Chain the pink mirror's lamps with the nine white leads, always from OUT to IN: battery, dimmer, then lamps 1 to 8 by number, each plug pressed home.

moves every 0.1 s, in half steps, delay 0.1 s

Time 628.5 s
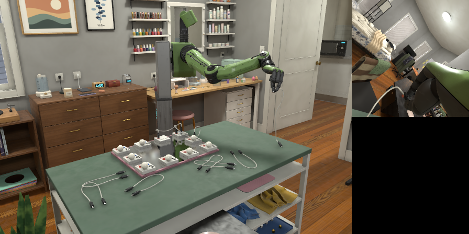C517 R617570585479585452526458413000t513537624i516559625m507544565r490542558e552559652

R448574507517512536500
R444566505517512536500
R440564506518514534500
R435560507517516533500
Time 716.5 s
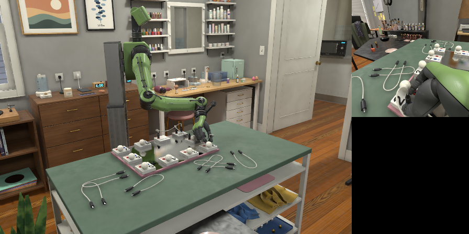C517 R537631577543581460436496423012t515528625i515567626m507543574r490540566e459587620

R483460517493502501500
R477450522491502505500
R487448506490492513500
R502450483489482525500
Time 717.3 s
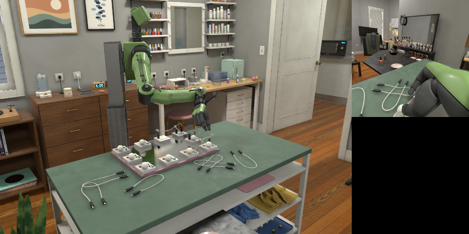C517 R535612574531584455452472417012t515528624i515566626m507543574r490540566e458578613

R512446461487478531500
R511450460487478531500
R511458460488478533500
R508458457490480532500
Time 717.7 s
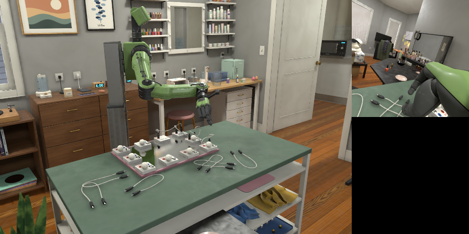C517 R537602566519585451474457414012t515528624i515566626m507543574r490540566e460571610

R504472461491480533500
R499482462491480533500
R498490460492482535500
R497494459494482534500
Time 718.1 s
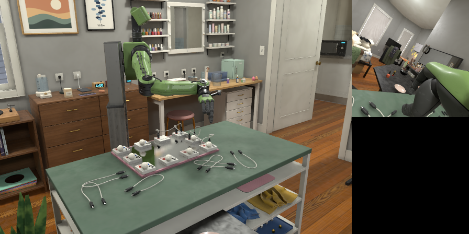C517 R537596557505585448498448415012t515528624i515566626m507543574r490540566e460565607

R496496457494482534500
R493498457492482535500
R493498457494480536500
R494500455495480535500
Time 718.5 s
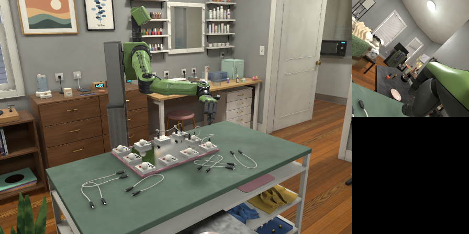C517 R535596548491582444522446418012t515528624i515566626m507543574r490540566e460562606

R494498453494480534500
R493498451493480532500
R492496452493478532500
R492498452493478532500
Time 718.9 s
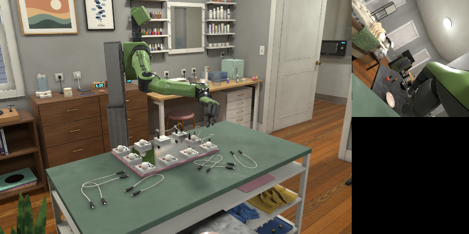C517 R534596538479576438546451425012t515528624i515566626m507543574r490540566e460560605

R492498452491478533500
R492500452491478533500
R493498451490478532500
R492498452490478532500
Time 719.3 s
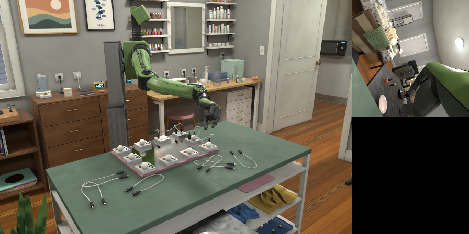C517 R532595528473567431567462437012t515528624i515566626m507543574r490540566e460558605

R490498454489476530500
R490498454489476530500
R489500455487476529500
R488502458489476527500
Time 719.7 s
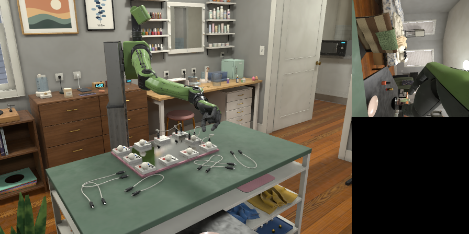C517 R529594518472555422584475452012t515528624i515566626m507543574r490540566e461557605

R489500462488476526500
R490498469491478523500
R492498481494486515500
hold
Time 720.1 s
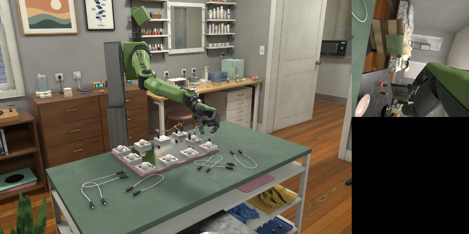C517 R527594510476544413594487467012t515528624i515566626m507543574r490540566e461557605

hold
hold
R498504501
R498516501e500516500
R500534503e501532502
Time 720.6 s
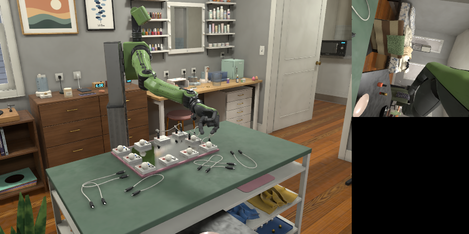C517 R527594510476543413594488468012t515528624i515566626m507543574r490540566e461558605

R501542502e501542502
R502538499e500540500
R500522500e499526498
Re499510498
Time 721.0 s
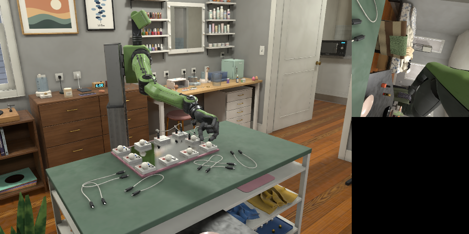C517 R527602510476544413594488468012t515528624i515566626m507543574r490540566e461565605

hold
hold
R500500500
hold
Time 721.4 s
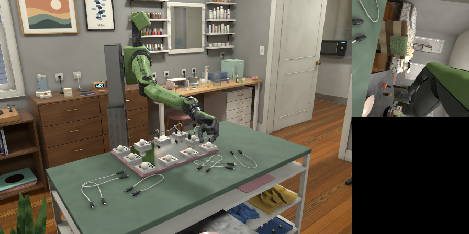C517 R527602510476544413594488468012t515528624i515566626m507543574r490540566e461566605

B505500500
B518500500
B534500500
B543500500
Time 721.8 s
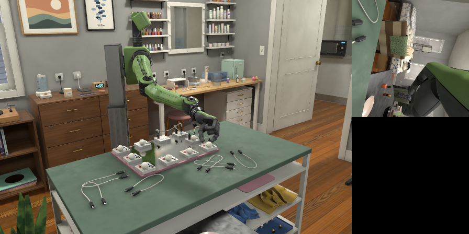C517 R529602510477544413594487468012t515528624i515566626m507543574r490540566e464566605

B541500500
B528500500
B512500497
B501500489
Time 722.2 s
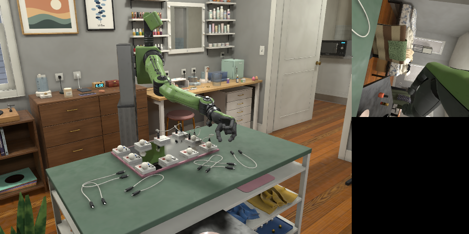C517 R547603512476544413594489468012t515528624i515566626m507543574r490540566e479566607

B499500481
B499500481
hold
hold
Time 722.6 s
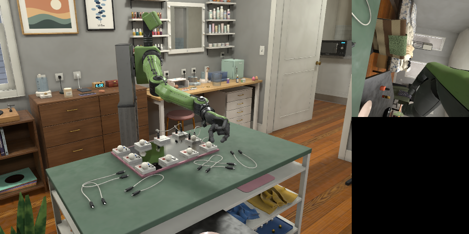C517 R536603508473544414593488464012t515528624i515566626m507543574r490540566e474566605

hold
hold
hold
hold
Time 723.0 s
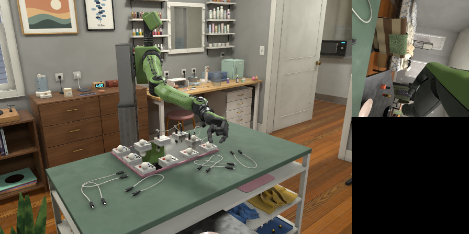C517 R536603507473544414593488464012t515528624i515566626m507543574r490540566e474566605

R497530518504500502500
R492560535507500505500
R488580541511500504500
R487582537513500503500
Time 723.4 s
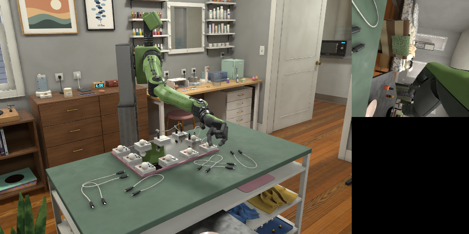C517 R535609511472546416593490464012t515528624i515566626m507543574r490540566e472567606

R484582534513500503500
R485572528511498501500
R488552523508498501500
R492534515506500501500
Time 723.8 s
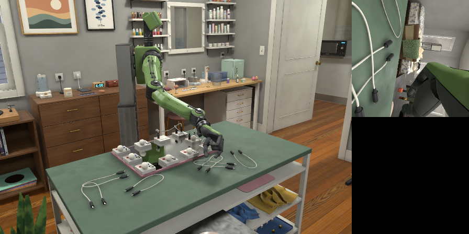C517 R532625518472552419593495464012t515528624i515566626m507543574r490540566e469572607

R496518508
hold
hold
hold
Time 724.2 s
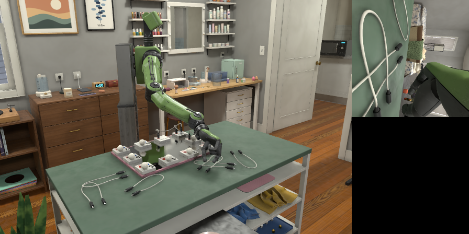C517 R531629520472554421593496464012t515528624i515566626m507543574r490540566e469574608

hold
hold
hold
R498498501
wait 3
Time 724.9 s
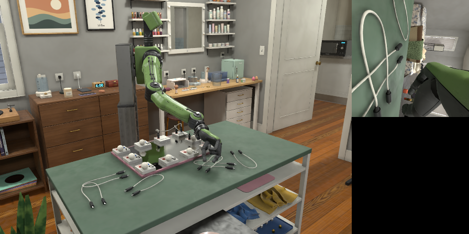C517 R531629520472554421593496464012t515528624i515566626m507543574r490540566e468574608

R499532498507500496500
R497560497512498495500
R497564500510498497500
R500540500506498498500
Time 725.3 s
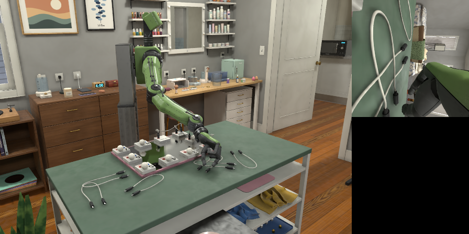C517 R531635520473558423593496464012t515528624i515566626m507543574r490540566e471579610

R501520502
hold
Rt503500500
Rt503504500i501494500
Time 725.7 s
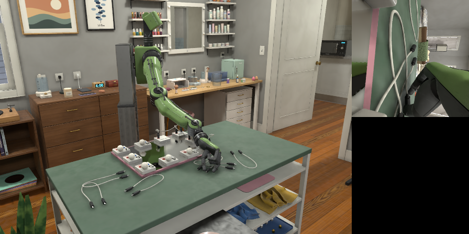C517 R531640520474560424593496465012t512528624i515566626m507543574r490540566e474582612

Rt503505500
Ri501493500
R497506500t502505500i501491499
Rt502505500i501491499
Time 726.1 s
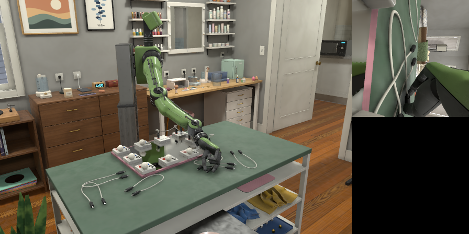C517 R531640520474560424593496465008t513531624i515564626m507543574r490540566e474582612

Ri502490499
Rt501505500i501491499
Rt501505500i501491499
Rt502504499i502491497
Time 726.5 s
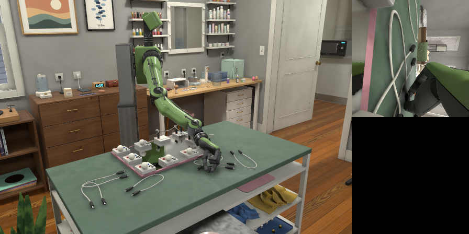C517 R531640520475560424594495465001t514535625i515559627m507543574r490540566e474582612

Rt502508497i502487495m500500498r500500498
Rt503514495i503484494m500500497r500500497
Rt503517494i502488495m500500497r500500497
Rt504515495i502489495m500500497r500500497
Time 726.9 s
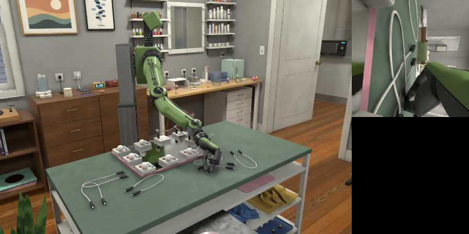C517 R531640520474560424594495465001t513533625i516554626m507543572r490540564e474582612

Ri502489495m500500497r500500497
hold
Ri502489495m500500497r500501497
hold
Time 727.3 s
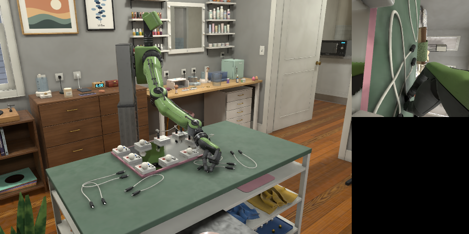C517 R531640520475560424594495465001t513533625i516554626m507543569r490540560e474582612

Ri502489495m500500497r500501497
hold
Ri502489495m500500497r500501498
hold
hold
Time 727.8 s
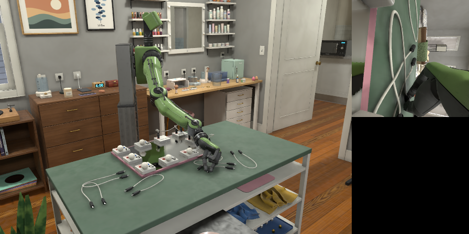C517 R531640520475560424594495465001t513533625i516554626m507543565r490542557e474582612

R496506501i502489495m500501499r500501499
R496498501
R498488501498502501500
R498476501496502501500t504516495i502490496m500501500
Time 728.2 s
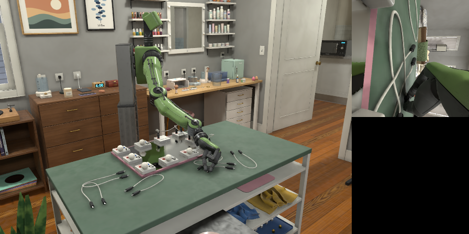C517 R531640520474560424593496465001t514532625i516553626m507544563r490543555e474581612

R500466500t503513497i501495498
R498472501496500498500t503509498i501497499r500500501
R500480500497500500500m500500502r500499502
Rt502511497i500497498m500499502
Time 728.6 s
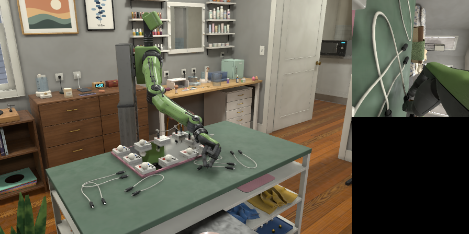C517 R531634520474558423593494464003t515531625i517553626m507545563r490543556e470578609

Rm500499502r500499502
hold
hold
hold
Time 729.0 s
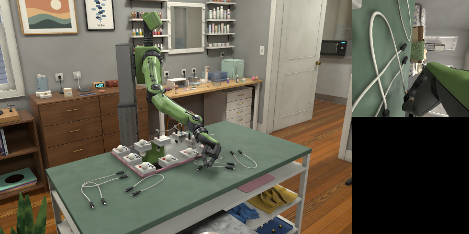C517 R531634519473557423593495464002t516531625i516553626m507544565r490542558e470577609

hold
R502514499503500500500
R505530496504500499500
R506534498506500501500
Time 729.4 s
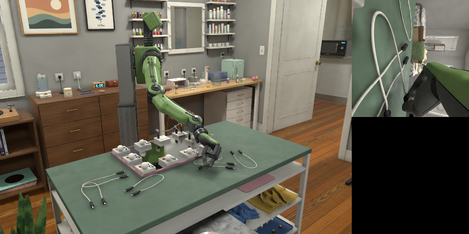C517 R531635519474558423593495464002t516531625i516553626m507544565r490542558e470578610

R506522501t500508498i500498499
R504510502t500503499i500499500
Rt500499500i500501500
Rt501498500i500502500
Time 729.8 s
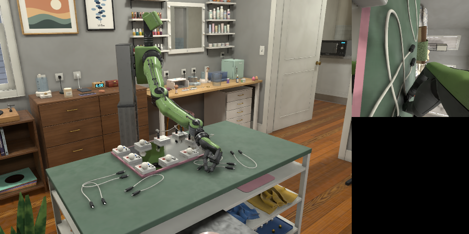C517 R532640519473560424593496464003t515531625i516554626m507544565r490542558e475582612

Rt501497500i500503500
Rt501496500i499506501
Rt501493499i498520500m500499504r500499503
Rt501493499i497521500m500500506r500499505
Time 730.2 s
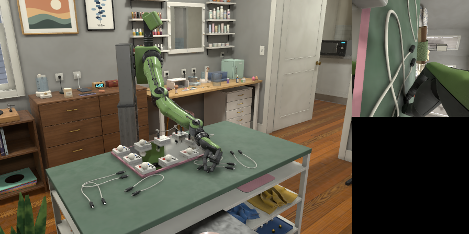C517 R532640519473560424593496464008t515527625i516554626m507544565r490542558e476582613

Ri499509498m500500506r500499506
Ri500499499m499500505
R497496500m499500502r500500503
R493474498496500498500t501500500m500500502
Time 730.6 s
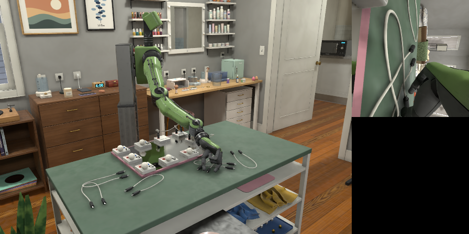C517 R532640519473560424593496464020t515521624i515568626m506543573r490540565e476582613

R492450496493502498500t500502500i500498500
R494448502492502499500t500505500m500500501
R498464507t499507500
R501482507497500500500
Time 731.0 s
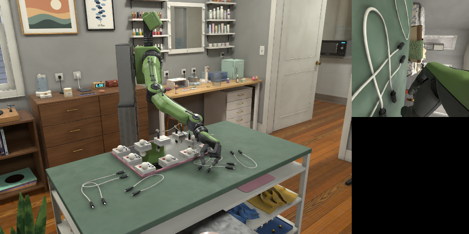C517 R531631519473557422593494464016t515524624i515566626m506543574r490541566e470576609

Rt500503500
hold
hold
R497530503504500499500
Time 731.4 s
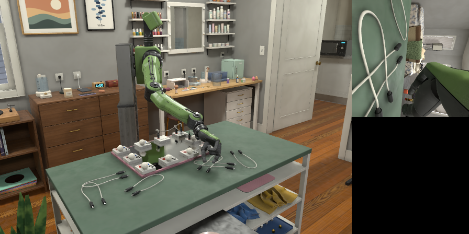C517 R531630520473556422593493463012t515528624i515566626m506543574r490541566e468574608

R494556505509500498500
R497560505512500498500
R500538503
R500518503
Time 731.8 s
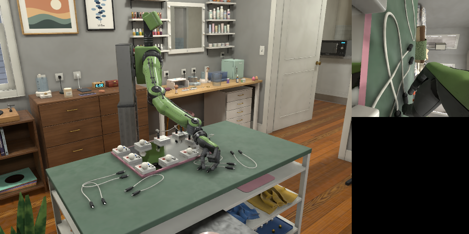C517 R530639520474561425593494463012t515528624i515566626m506543574r490541566e471580611

R498508501
Rt503499501
Rt503502501i501494500
Rt503504501i501493500
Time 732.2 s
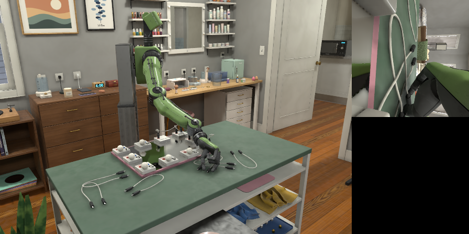C517 R531640521474561425593495463011t512528624i515566626m506543574r490541566e473581612

Rt503505500i501493499
Rt503507500i501491499
Rt502507499i501491499
R497506500t502506500
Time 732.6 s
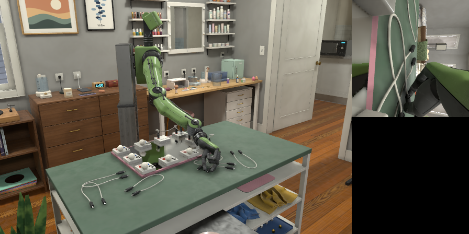C517 R531640521474561425593495463004t513533625i515561626m506543574r490541566e473581612

Rt502506500i501491499
Rt502502499i501493498
Rt502507497i502488496m500500499r500500499
Rt503512496i503485494m500500497r500500497
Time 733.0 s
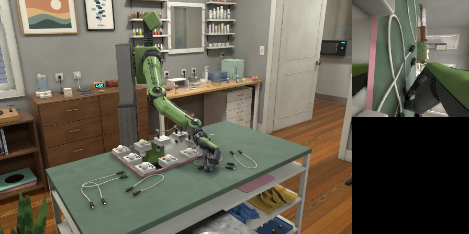C517 R531640521474561425593494463000t513535625i516557627m506543574r490541566e472581612

Rt503515495
Rt503518494i502486494m500500497r500500497
Rt503516495i503483494m500500497r500500497
Rt502514496i503482494m500500497
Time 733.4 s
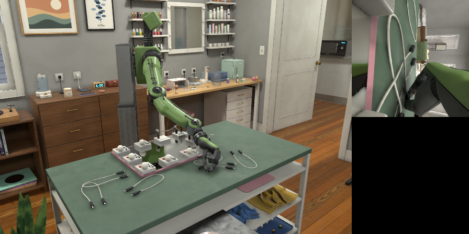C517 R531640521474561425593494463000t514536624i516557626m506544570r490541562e472581612

Rm500500497r500500497
hold
Rm500500497r500501497
hold
Rt503515495m500500497r500501498
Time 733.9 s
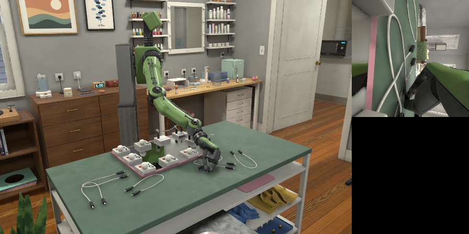C517 R531640521474561425593494463000t514536625i516557627m506544566r490541558e472581611

hold
R497506500
R497498500m500501499r500501499
R497490500498500501500
R499476498497500500500
